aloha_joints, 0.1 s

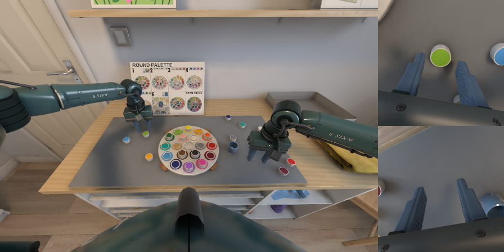R joints 70 64 -77 121 -99 90 -114, 377 -258 890, -1 0 -100, 17 99 0, 42. L joints 94 35 -108 77 -83 76 -129, 545 217 878, -1 1 -100, -18 98 1, 42. Torso joints 374. Base. Head 0 43. Camera 112 0 1307, 73 0 -68, 0 -100 0
[1.640, 0.609, -1.892, 1.351, -1.452, 1.323, -2.247, 0.38, 1.219, 1.112, -1.341, 2.115, -1.735, 1.577, -1.988, 0.38, 0.374, 0.000, 0.000, 0.000, 0.000, 0.754]

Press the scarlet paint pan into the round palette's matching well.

[1.640, 0.608, -1.892, 1.351, -1.452, 1.323, -2.247, 0.38, 1.201, 1.244, -1.322, 2.069, -1.713, 1.543, -2.160, 0.38, 0.374, 0.000, 0.000, 0.000, -0.003, 0.752]
